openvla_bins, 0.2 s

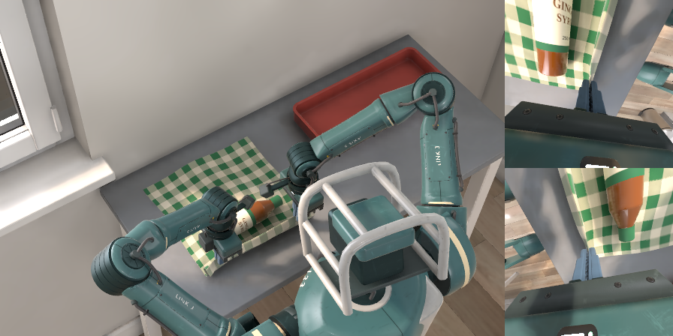R 109 107 1954, 0 60 80, -53 -68 51, 3. L -71 199 1884, -1 59 81, 53 69 -50, 3. Base. Camera 1686, 1 -59 -80

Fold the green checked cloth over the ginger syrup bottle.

117 106 126 128 128 128 12 118 106 126 128 128 128 13 128 128 128
